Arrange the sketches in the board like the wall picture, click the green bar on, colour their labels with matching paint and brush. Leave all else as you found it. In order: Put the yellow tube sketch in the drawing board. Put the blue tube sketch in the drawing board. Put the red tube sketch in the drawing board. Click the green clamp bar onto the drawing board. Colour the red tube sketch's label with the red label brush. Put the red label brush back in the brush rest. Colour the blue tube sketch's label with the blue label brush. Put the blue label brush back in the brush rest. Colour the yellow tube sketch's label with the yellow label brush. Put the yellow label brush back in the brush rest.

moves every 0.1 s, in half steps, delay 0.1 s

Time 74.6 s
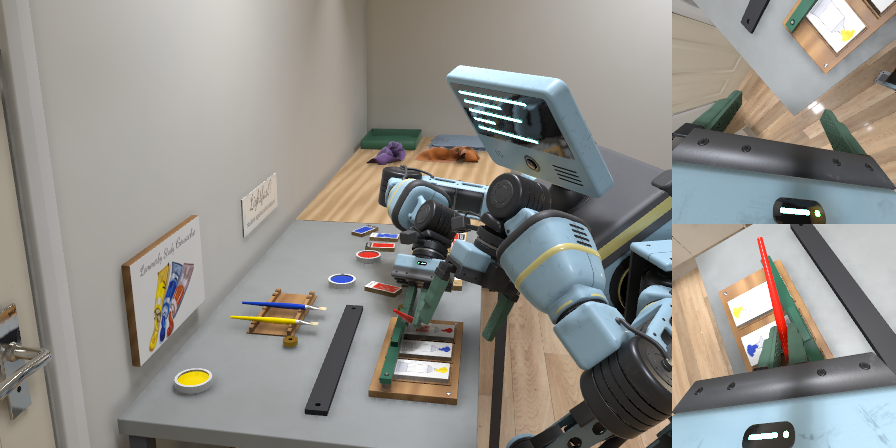C517 R533643553469574440411500546011e538607663 L544620498460591494587540529110e588613441

R501502496
R506502514e504496515
R507502524e509492522
R507502521e507498518
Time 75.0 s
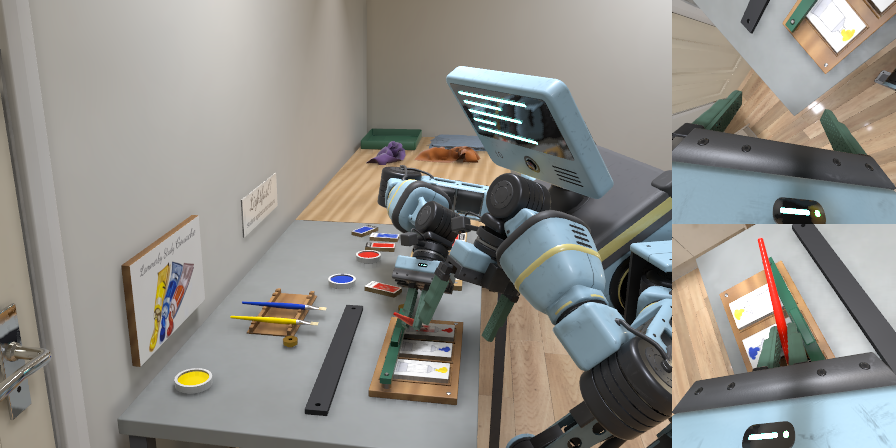C517 R533644553469574440411500546011e537607661 L544620498460591494587540529110e588613441

R503502503
R498502484
R497502472
R497502475
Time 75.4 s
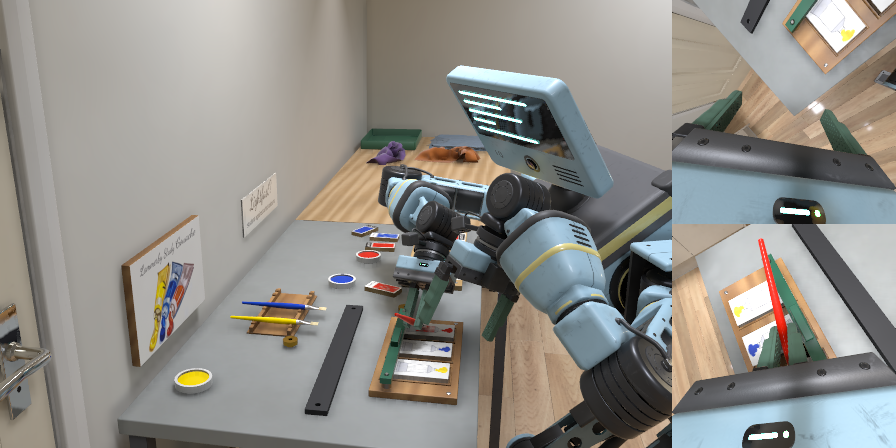C517 R533644552469574440411500546011e538606662 L544620498460591494587540529110e588613441

R500500494
R506500514
R507500524
R507502521
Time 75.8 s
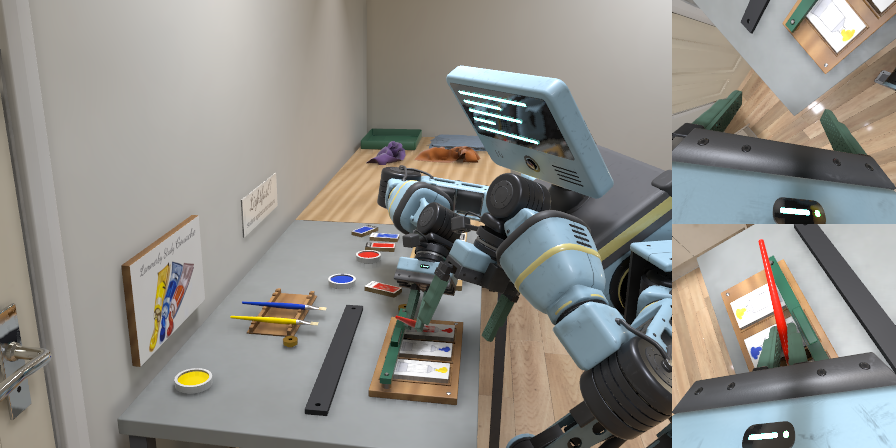C517 R534644552469574440411500546011e537607660 L544620498460591494587540529110e588613441

R503502503
R498502484
R495502473
R498502476
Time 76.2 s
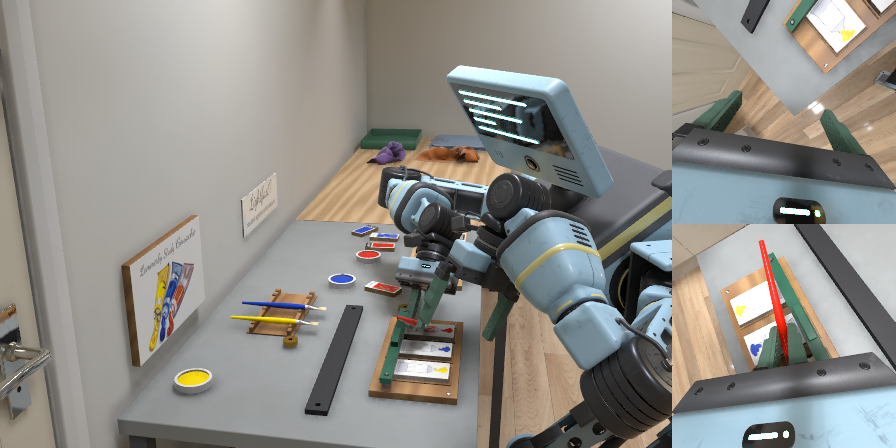C517 R534645552469574440411500546011e537607661 L544620498460591494587540529110e588613441

R503502494
R506502514
R507502524
R507502521
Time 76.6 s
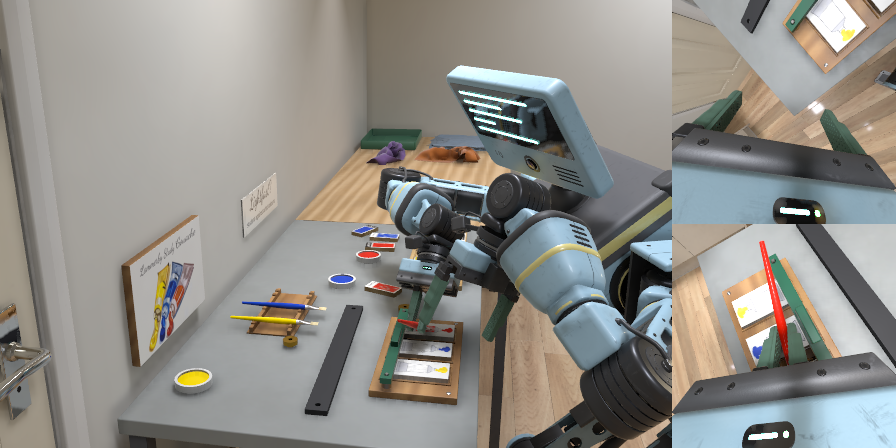C517 R535645552469574440411500546011e537607660 L544620498460591494587540529110e588613441

R503502503
R500502483
R495502470
R494500469
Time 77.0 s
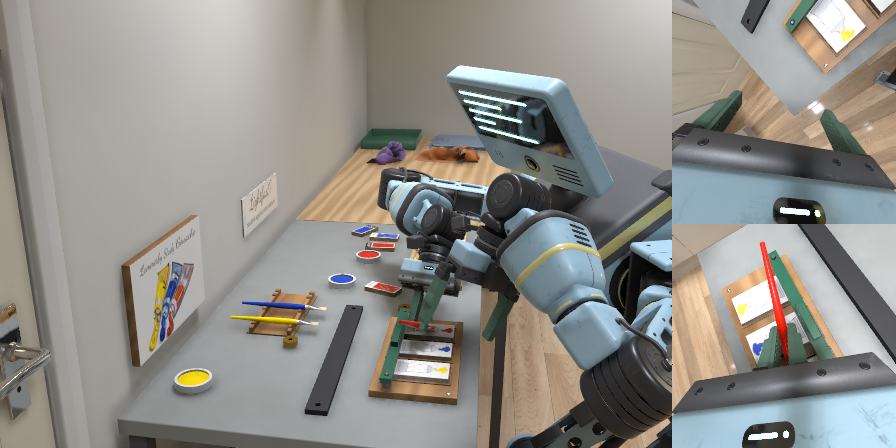C517 R536645551469574440411500546011e537608660 L544620498460591494587540529110e588613441

R497494480
R498486493
R500484500e503484497
R500486500
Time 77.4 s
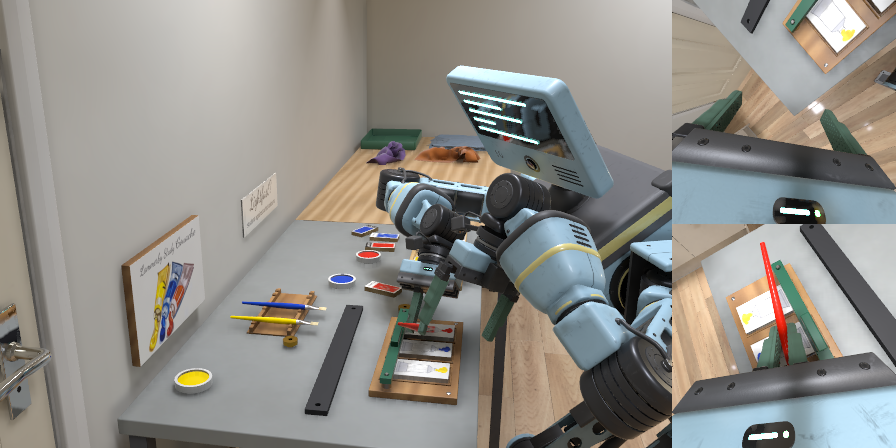C517 R535644548469574440411500546011e536607656 L544620498460591494587540529110e588613441

R500492500
hold
hold
R499486501
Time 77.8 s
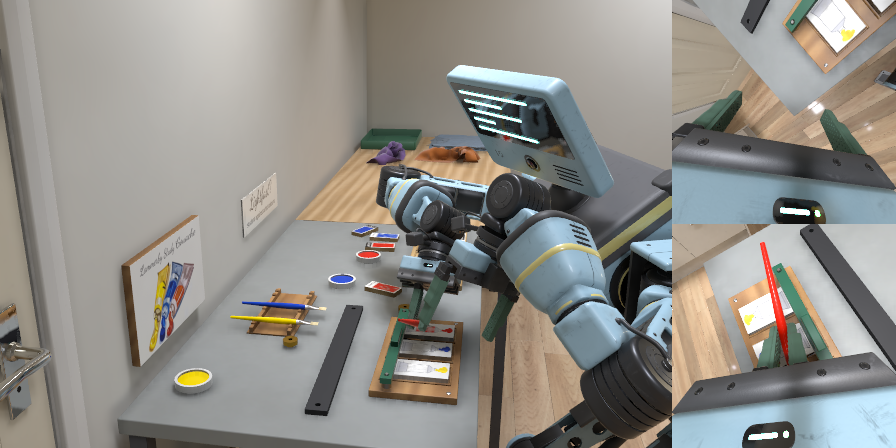C517 R535642548469574440411500546011e536605656 L544620498460591494587540529110e589613441

R496474504501502499500
R481462523503510491500
R461460543504520484500
R439476572508532477500
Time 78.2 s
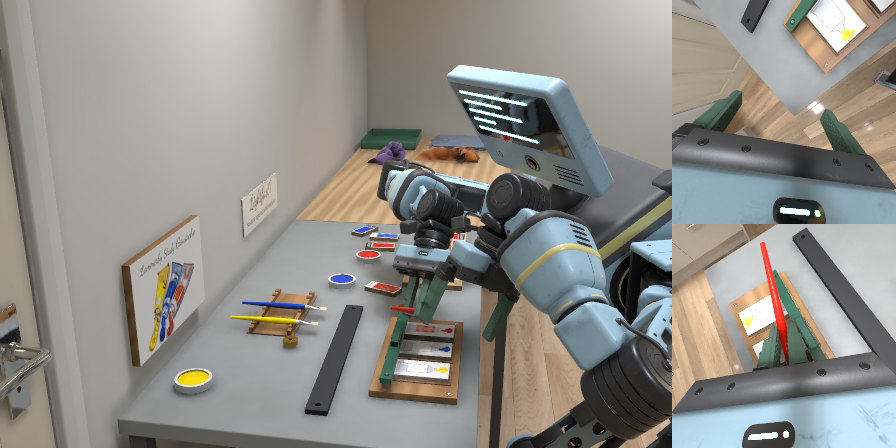C517 R532636551469576443414503551011e537602658 L544620498460591494587540529110e589613441

R422494592514542471500
R417502600514546471500e519494546
R415506602512548473500e519494541
R415510602512550476500e516494532
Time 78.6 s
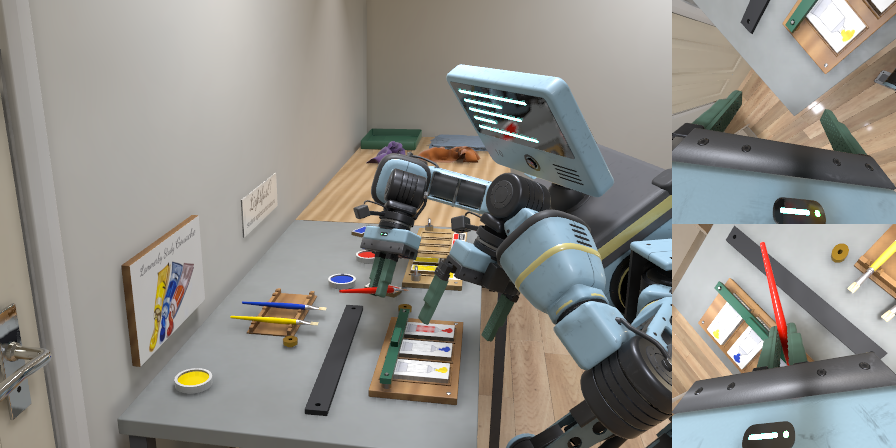C517 R516634571470586459436514575011e541600668 L544620498460591494587540529110e589612441

R415512602515550479500
R415510602515552481500
R417516603515554484500
R417518603517554488500
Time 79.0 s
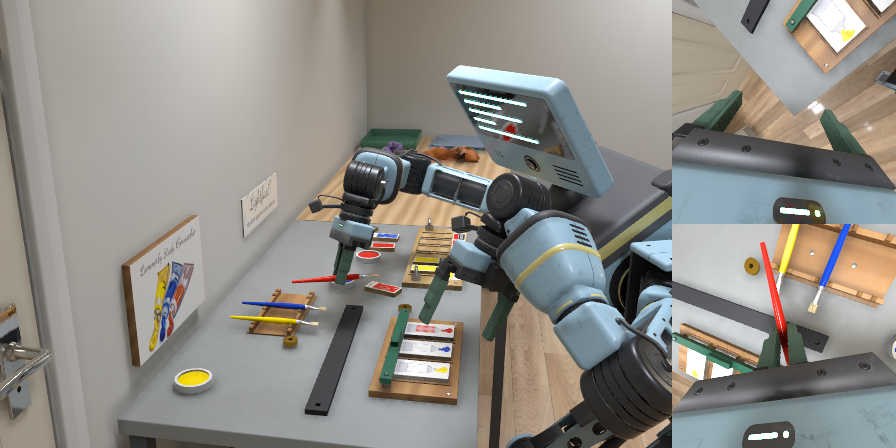C517 R497637593474594478472514595011e544600674 L544620498460591494587540529110e588613441

R417522603517552491500e499496496
R419524597515552496500e496496490
R428526589514548497500
R451538559511532500500
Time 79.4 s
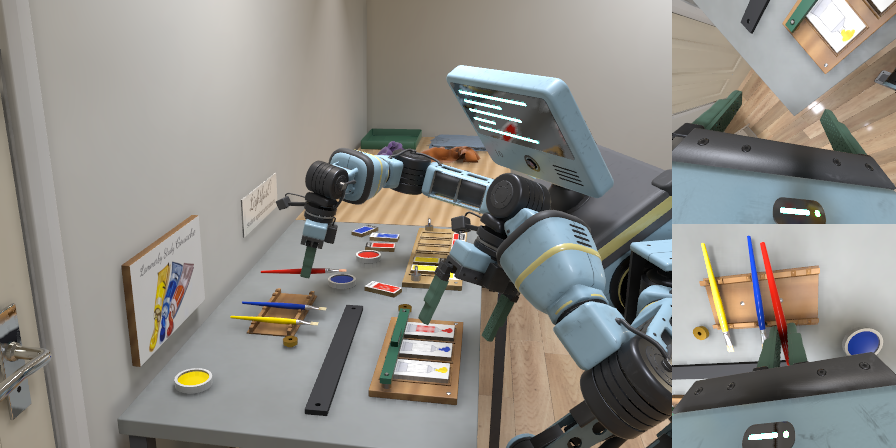C517 R480641615476597499512504599011e544600674 L544620498460591494587540529110e588613441

R475546529507516501500
R492538509
R499522501
R501510499
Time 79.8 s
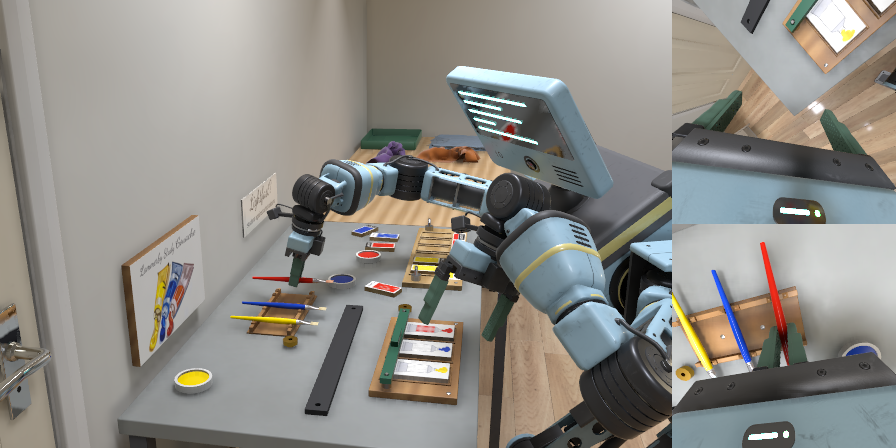C517 R475649622476597506523500597011e542603672 L544620498460591494587540529110e588613441

hold
hold
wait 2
R500506500
R500512500
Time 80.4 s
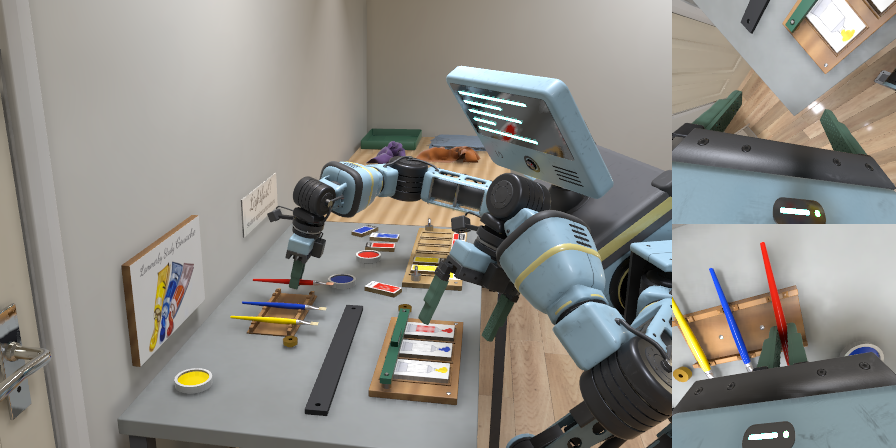C517 R475650621476597506523500597011e542603673 L544620498460591494587540529110e588613441

R501518501499500499500
R503522500
R503522500
R500518500
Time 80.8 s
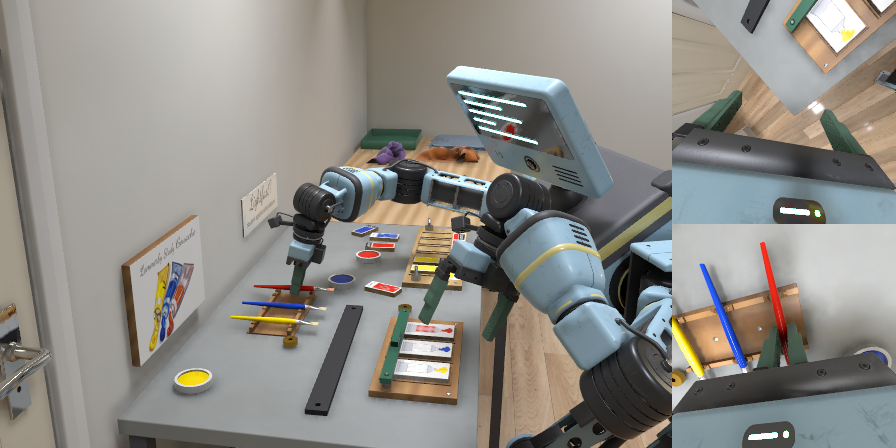C517 R475655621477597505523500597011e542605673 L544620498460591494587540529110e588613441

R499512501
R500506500
hold
hold
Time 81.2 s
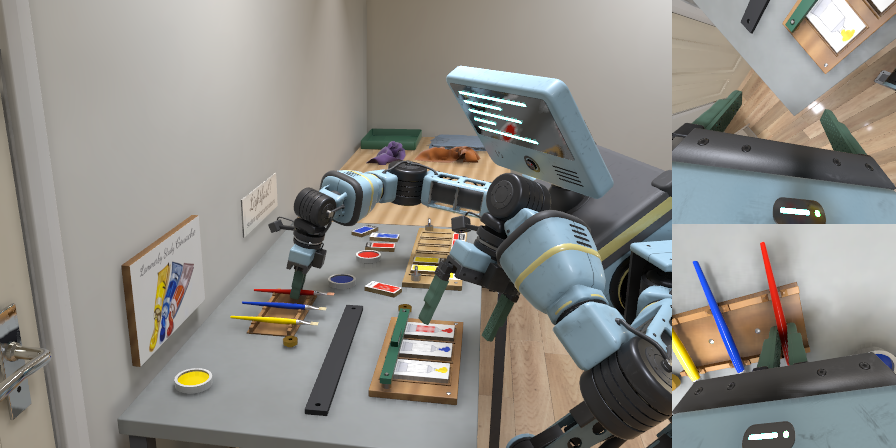C517 R475657621476597505523500597011e542606673 L544620498460591494587540529110e588613441

R500502500500500500519
hold
hold
R500500500
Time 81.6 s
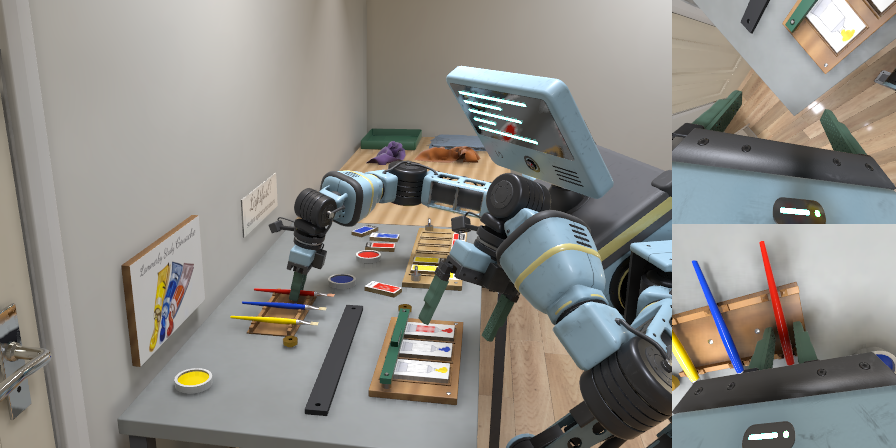C517 R475657621476597505523500597030e542607674 L544620498460591494587540529110e588613441

hold
hold
R500484500
R499462496500500497500
R493436476498500490500
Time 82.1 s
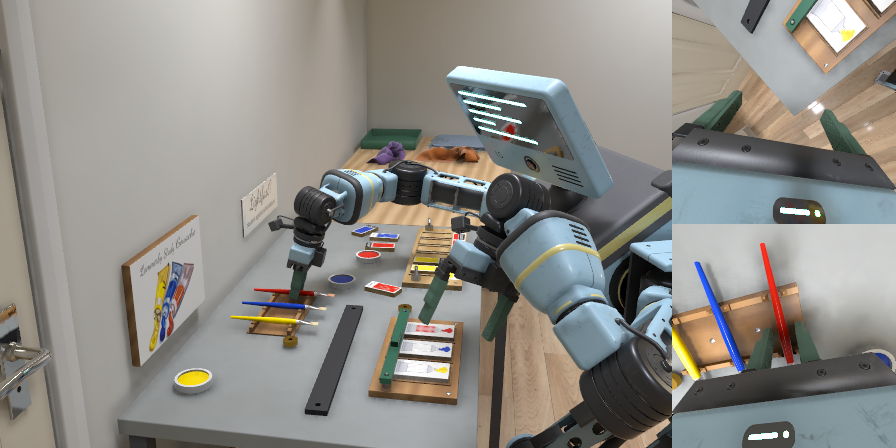C517 R475654621477597505523500597030e542606673 L544620498460591494587540529110e588613441

R489428453497500483506
R486450437495500479500
R485484427495498473500
R485504432495498476500
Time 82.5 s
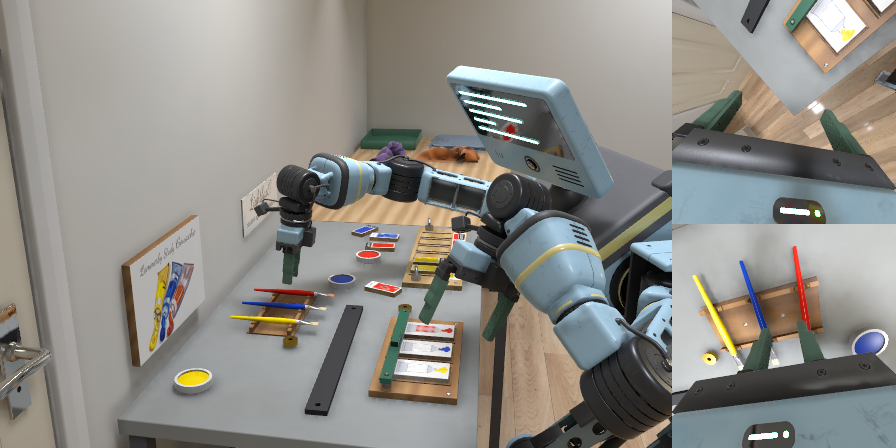C517 R473643611490600502522500597036e538601661 L544620498460591494587540529110e588613441

R491514458497500486500
R497516486
R500510500
R500504500500500500500
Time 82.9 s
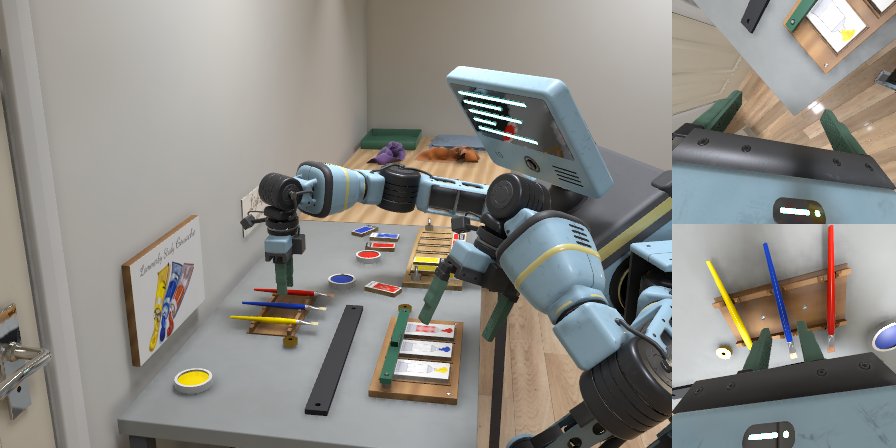C517 R471645603500600500522500598036e535603645 L544620498460591494587540529110e588613441

hold
R500500500
hold
hold
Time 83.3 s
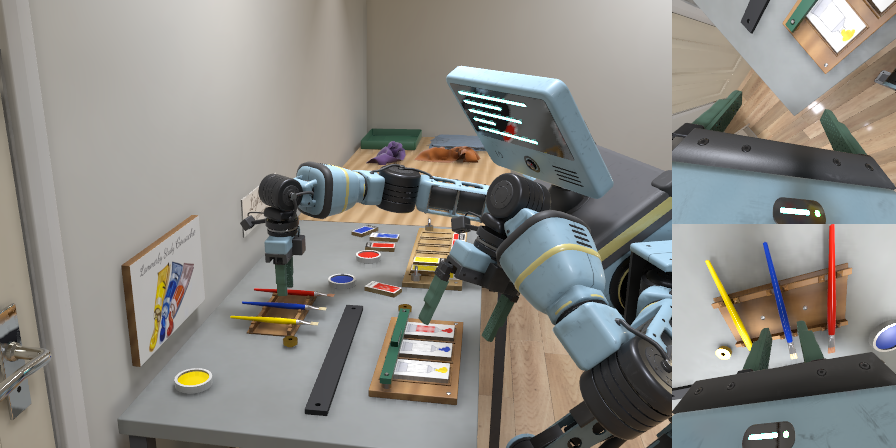C517 R472645603500600500522500598036e535603645 L544620498460591494587540529110e588613441

hold
R500518500
R501536501
R501548501
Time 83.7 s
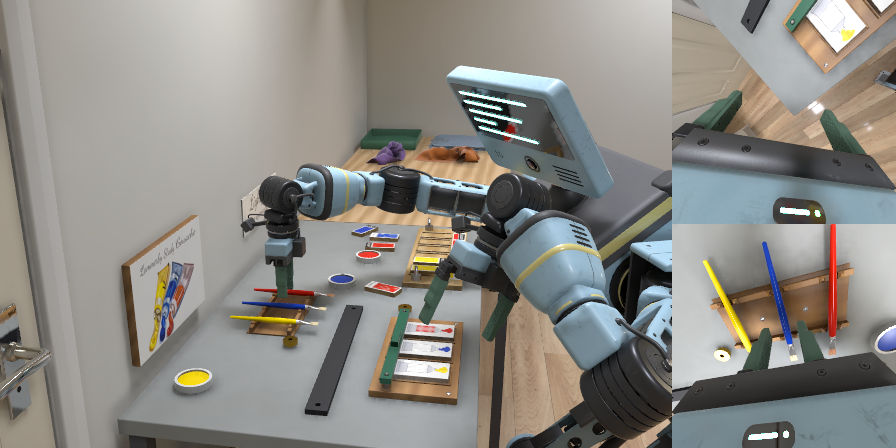C517 R472648603500600500522500598036e535603646 L544620498460591494587540529110e588613441

R501548501499500501500
R501538501
R500520500
R500508500
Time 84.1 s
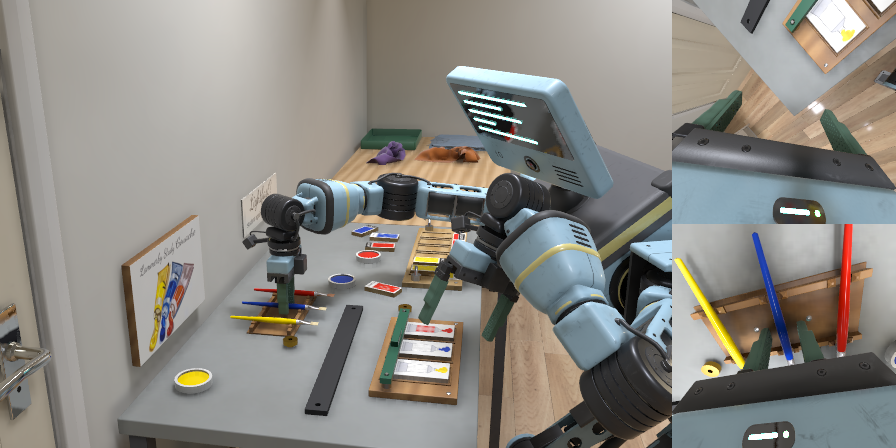C517 R472657603500600500522501598036e534608648 L544620498460591494587540529110e588613441

hold
R500500500
R500500500500500500464
hold
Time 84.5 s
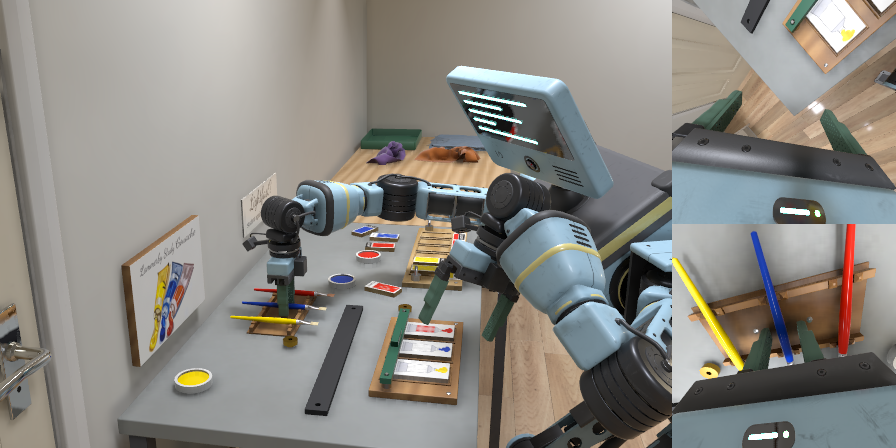C517 R472657603500600500522501598036e534609648 L544620498460591494587540529110e588613441

hold
hold
hold
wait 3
R500488500e501486499
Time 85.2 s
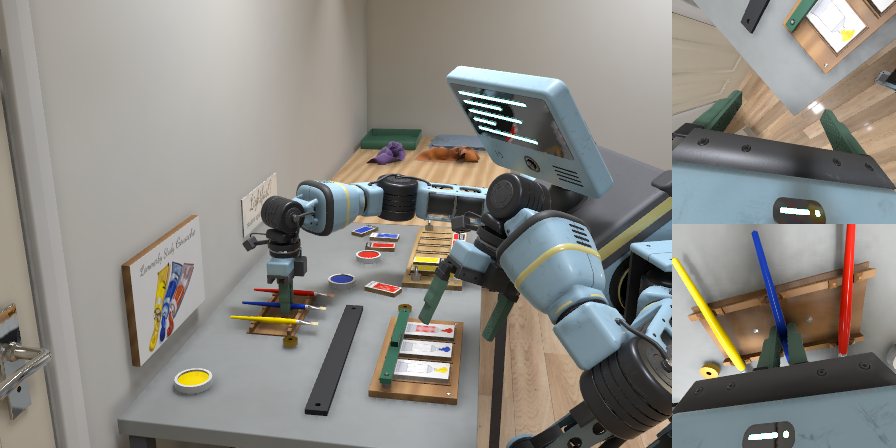C517 R472657603500600500522501598011e534609648 L544620498460591494587540529110e588613441

R500472500
R502448507501500504500
R506432520500496508500
R513432544499492518500
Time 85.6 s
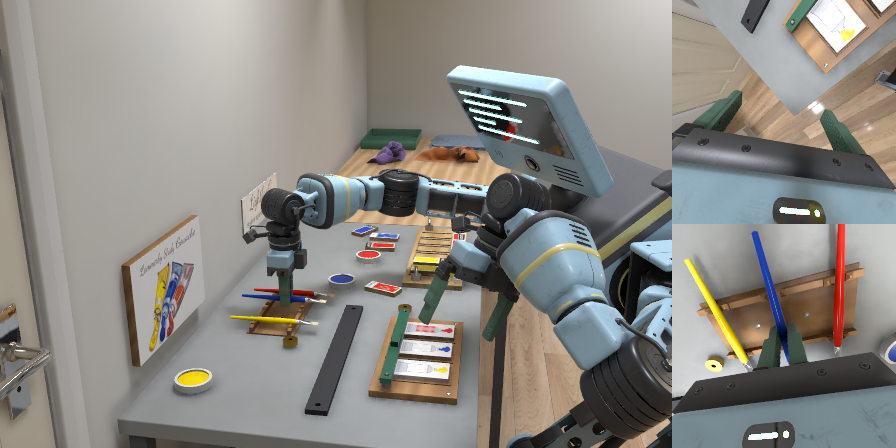C517 R472651604498600500522500598011e535605649 L544620498460591494587540529110e588613441

R519442566500488528500
R525454583499484535500
R530464593501482540500
R533470601504480545500
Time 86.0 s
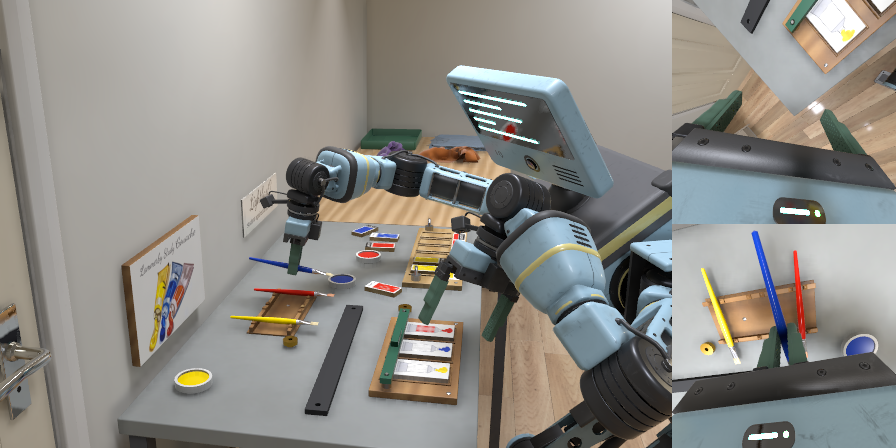C517 R476638617478598499513504599011e542599670 L544620498460591494587540529110e588613441

R536474607506480548500
R535486596506482542500
R525512563505488527500
R512530531503494514500
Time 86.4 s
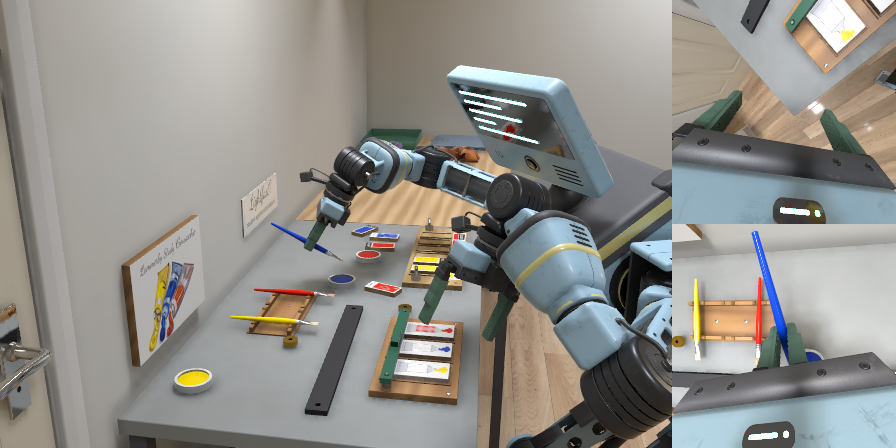C517 R483633639446584498498501600011e562603698 L544620498460591494587540529110e588613441

R503530511
R500518503
R500508500
hold
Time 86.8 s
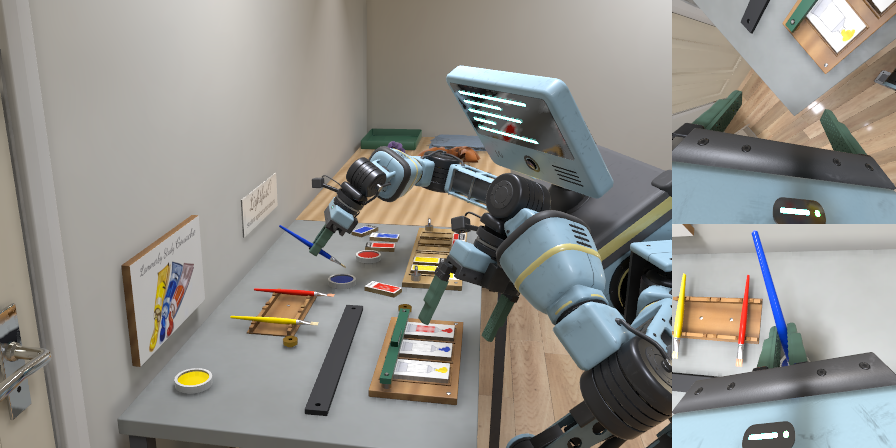C517 R485638644441581497495500600011e567607703 L544620498460591494587540529110e588613441

hold
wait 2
R499506499
R497516500
R497528500e501502499
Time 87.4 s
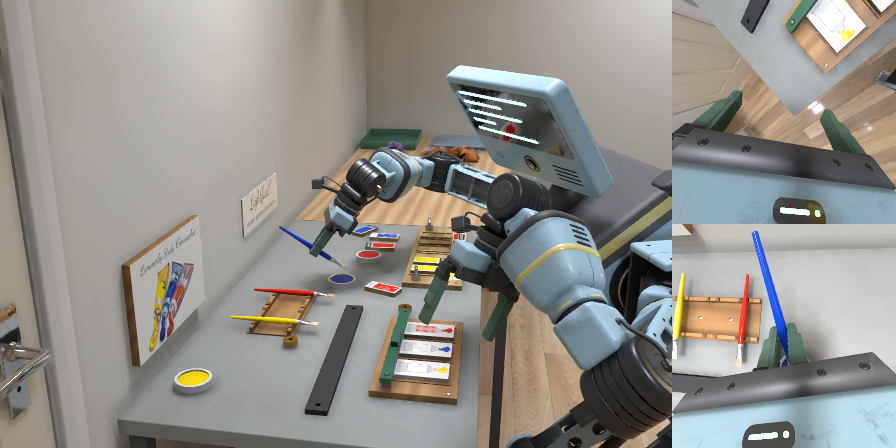C517 R485639643441581497495500600011e567607703 L544620498460591494587540529110e588613441

R496532499499500499500
R494528497
R493522499
R490512502
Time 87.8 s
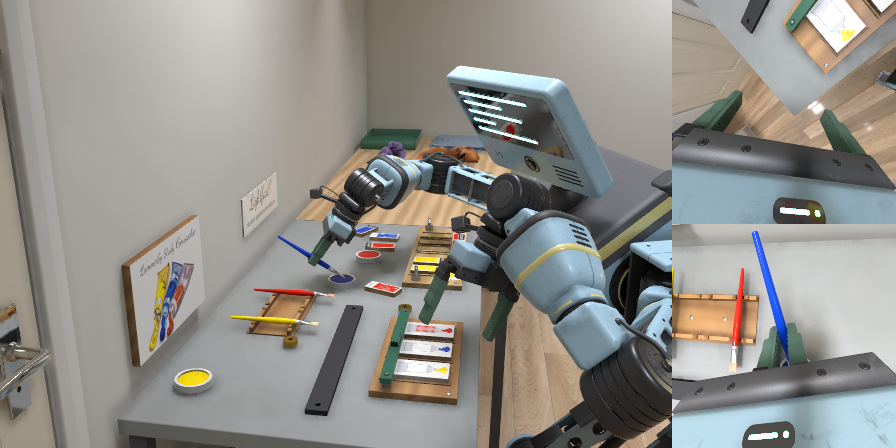C517 R483645643442581497496500600011e566608703 L544620498460591494587540529110e588613441

R489506500
R489504500
R493502499
hold
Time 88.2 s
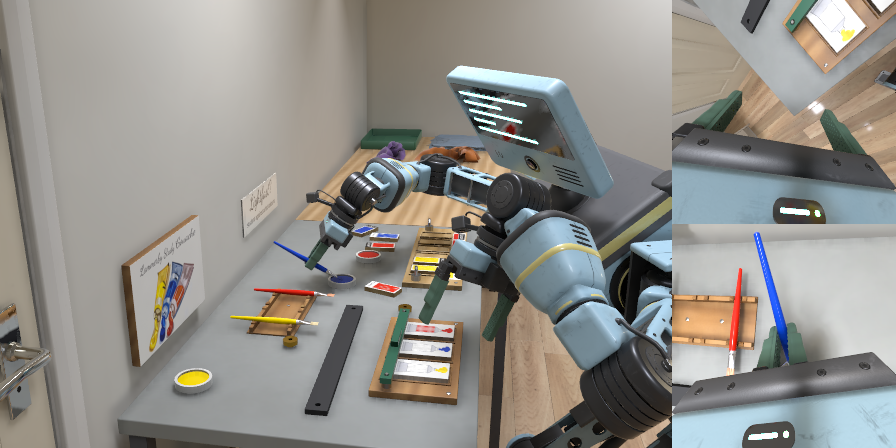C517 R482647643442581497495500600011e565608702 L544620498460591494587540529110e588613441

hold
hold
R499488501
R499472499
R500448486500498500500
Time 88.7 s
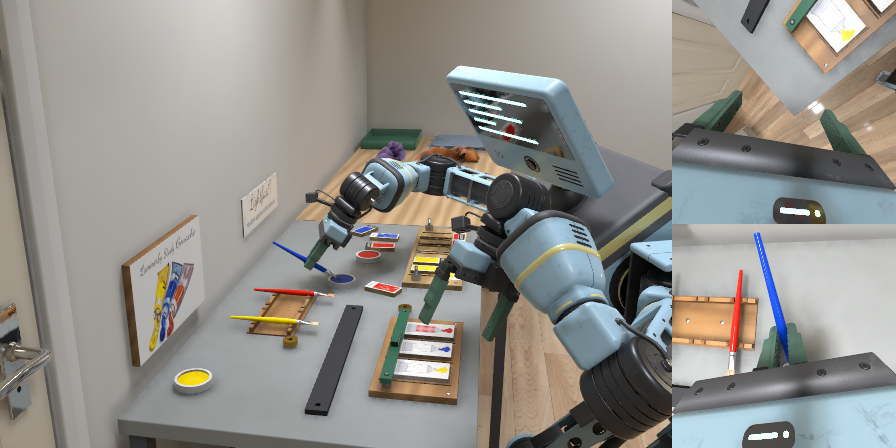C517 R481646643442581497495500600011e565608702 L544620498460591494587540529110e588613441

R504432465501492499500
R507440426500482497500
R512460392500474494500e457470453
R515476375500470494500e451470441
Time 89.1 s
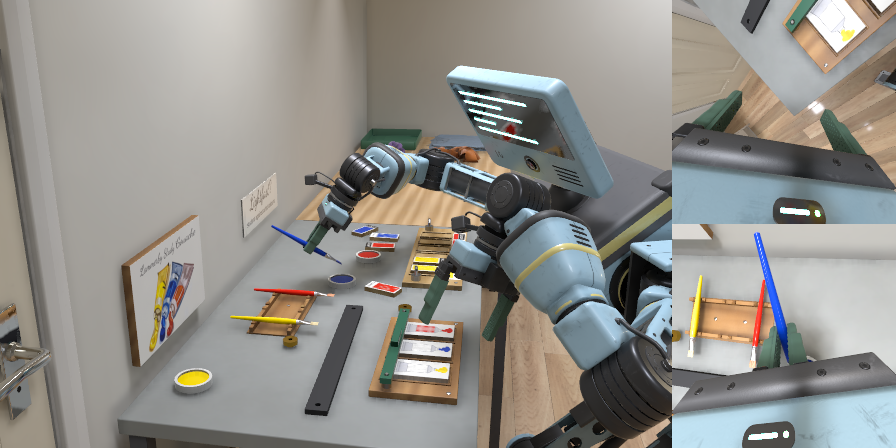C517 R482634635443582493489500599011e561604697 L544620498460591494587540529110e588613441

R518484370499468496500e452474437
R521492370497466497500e455484437
R525490371497466500500e458490437
R532492372496466501500e461492434
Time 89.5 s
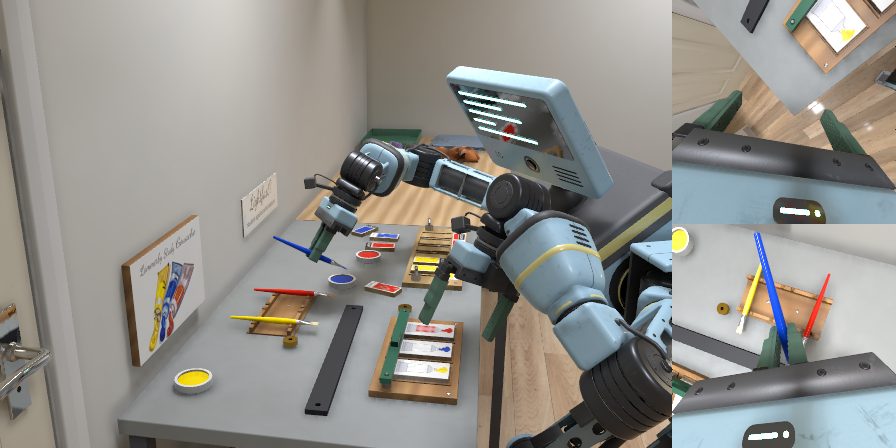C517 R486630607449584480465501594011e551598684 L544620498460591494587540529110e588613441

R540496372496468501500e466492437
R550498376496466501500e469496437
R558498380494466503500e475496442
R563500386493466504500e478496440
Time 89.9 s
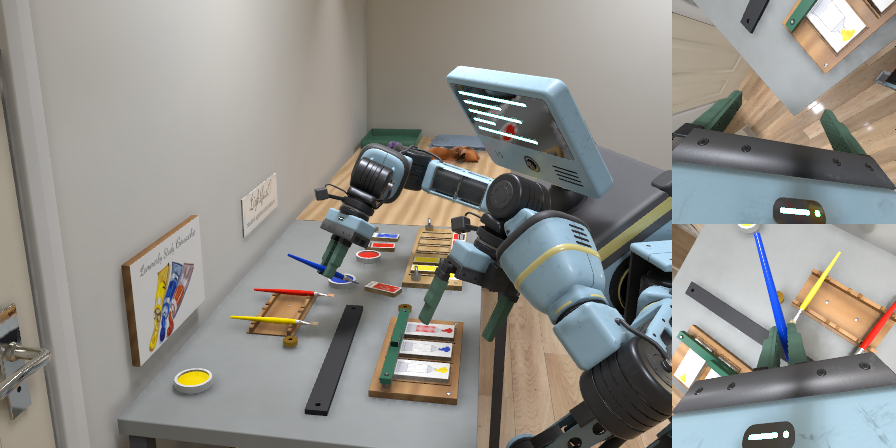C517 R494629579455583466443503582011e543597670 L544620498460591494587540529110e588613441

R570504390494468506500e481498442
R576504393493468507500
R582506395492468509500
R582508398492470509500
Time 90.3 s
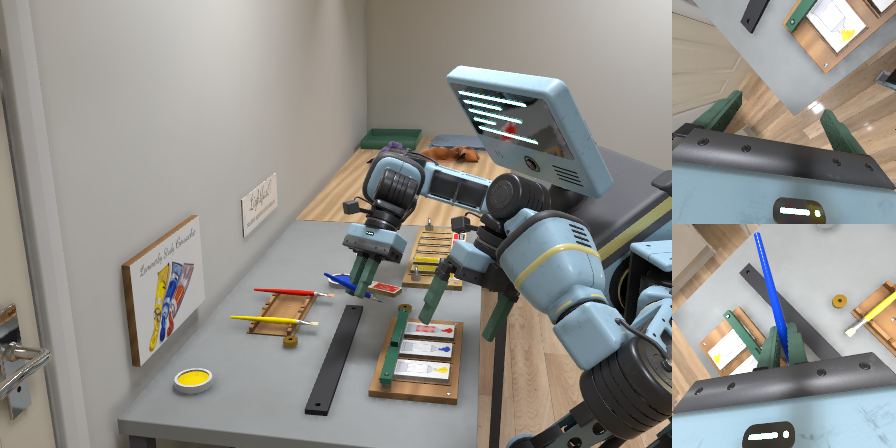C517 R509629554462579452424503565011e538596657 L544620498460591494587540529110e588613441

R576510404492472509500
R553524431494480506500
R529538464497488503500e494514475
R511534489
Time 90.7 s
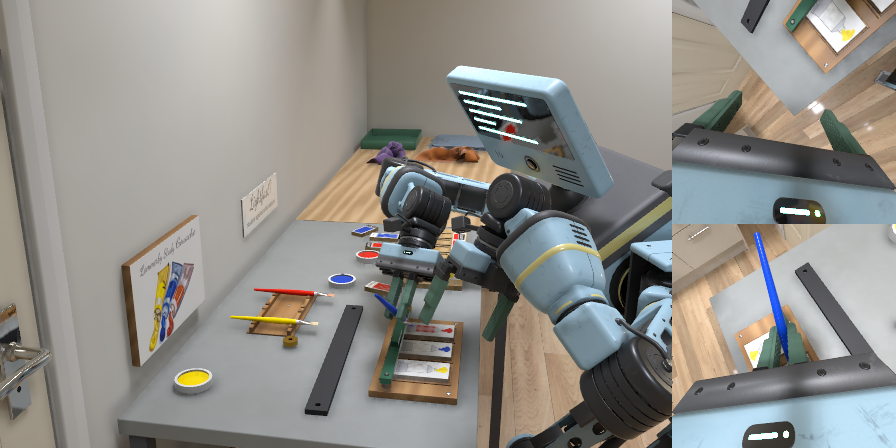C517 R525632534468574441413501549011e535598643 L544620498460591494587540529110e588613441

R503522497
R500512500
hold
hold
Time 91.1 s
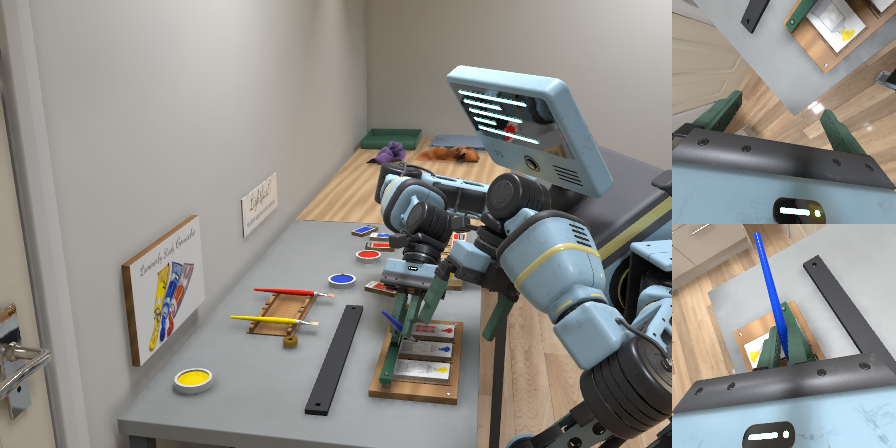C517 R526638533469574440412500547011e535600642 L544620498460591494587540529110e588613441

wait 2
R500506497
R501512493499498501500
R501516493
R501518496
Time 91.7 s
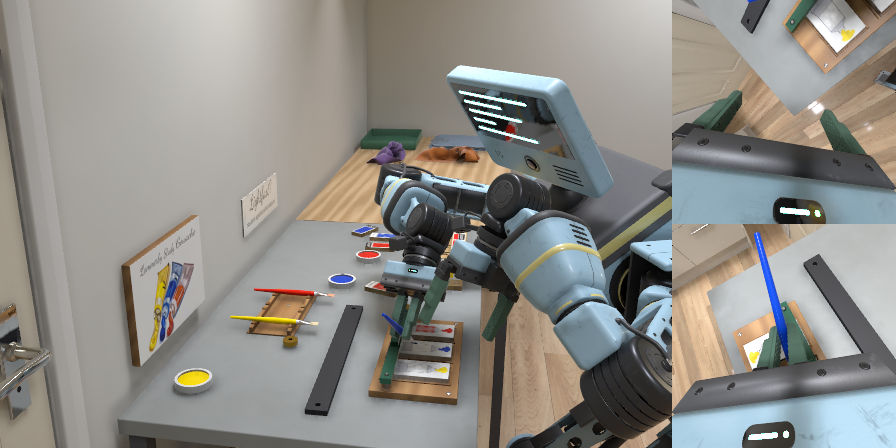C517 R526639532469574440412500547011e535601642 L544620498460591494587540529110e588613441

R500514497
R501510501
R504506510
R506508520
